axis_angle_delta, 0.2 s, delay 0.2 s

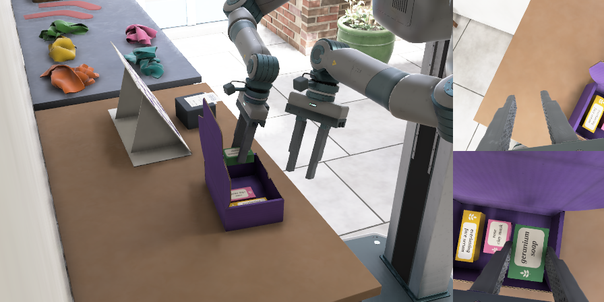R 546 -11 125, 26 -1 -97, -2 -100 0, 52. L 496 308 259, 30 22 -93, 60 -80 0, 40. Base. Camera 936 1283 959, -23 -82 -52, -96 27 -1

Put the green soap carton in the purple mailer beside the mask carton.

right position: -0.3 -0.2 -7.6; gripper: 4.9
left position: 0.0 0.0 0.0
base: 0.0 0.0 0.0
